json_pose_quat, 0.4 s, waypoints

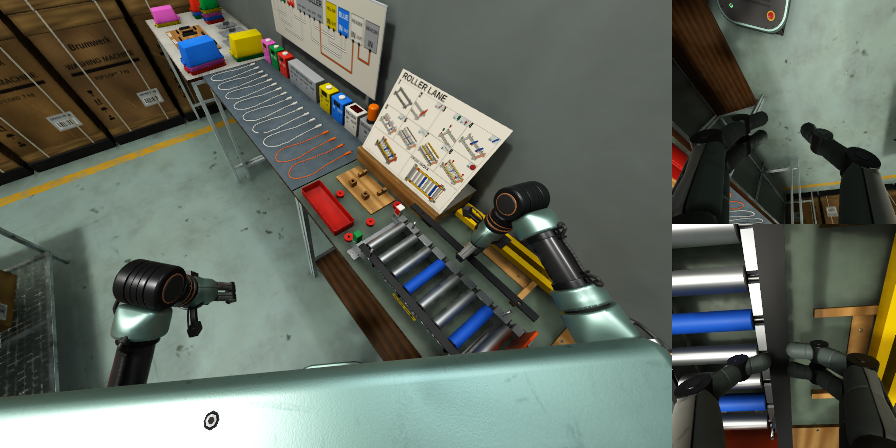R 411 -403 107, 0 1 -100, 49 -87 -1, 15, tips 0 -22 131, 12 11 132, -12 11 132. L 331 270 129, 21 0 -98, -15 99 -3, 36, tips 0 27 145, 12 -26 146, -12 -26 147. Base. Camera 124 -6 731, 55 -5 -83, -8 -100 0
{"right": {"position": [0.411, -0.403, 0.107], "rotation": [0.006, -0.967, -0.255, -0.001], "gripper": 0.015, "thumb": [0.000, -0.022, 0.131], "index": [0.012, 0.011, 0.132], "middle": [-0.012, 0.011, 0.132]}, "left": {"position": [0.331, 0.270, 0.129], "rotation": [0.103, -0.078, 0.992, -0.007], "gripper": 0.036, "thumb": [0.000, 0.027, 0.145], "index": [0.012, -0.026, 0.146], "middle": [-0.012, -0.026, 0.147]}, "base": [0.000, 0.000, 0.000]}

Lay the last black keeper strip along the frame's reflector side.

{"right": {"position": [0.410, -0.405, 0.103], "rotation": [0.002, -0.966, -0.259, 0.003], "gripper": 0.001, "thumb": [0.000, -0.012, 0.126], "index": [0.012, 0.002, 0.127], "middle": [-0.012, 0.002, 0.127]}, "left": {"position": [0.330, 0.269, 0.130], "rotation": [0.104, -0.074, 0.992, -0.008], "gripper": 0.035}, "base": [-0.001, 0.000, 0.000]}
